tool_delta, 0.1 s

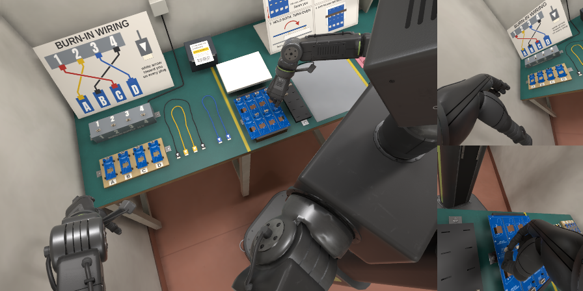R 151 878 570, 7 99 12, -49 14 -86, 0, tips 14 31 90, 16 46 92, 6 37 54, -9 35 48, -18 35 44. L -305 581 105, 0 100 0, 76 0 -65, 81, tips 13 10 103, 18 -89 104, 3 -90 105, -11 -90 102, -24 -88 86. Base. Camera 1738, -8 91 41, 100 9 0

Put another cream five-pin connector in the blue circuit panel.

R493509504480488444501t501503499i501497499m500500500r500500500l500500500 L500500500 B500500500
